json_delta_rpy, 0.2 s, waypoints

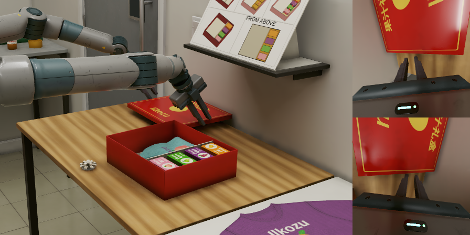R 905 -20 55, 57 3 -82, 82 -2 57, 21. L 902 345 51, 57 -3 -82, -82 -2 -57, 21. Base. Camera -214 -1501 714, 53 78 -33, 83 -55 2

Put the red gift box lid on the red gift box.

{"right": {"position": {"x": 12.0, "y": 1.6, "z": -16.5}, "rotation": {"roll": 0.0, "pitch": -0.3, "yaw": 0.0}}, "left": {"position": {"x": 11.4, "y": -2.6, "z": -16.8}, "rotation": {"roll": 0.1, "pitch": -0.3, "yaw": 0.1}}}
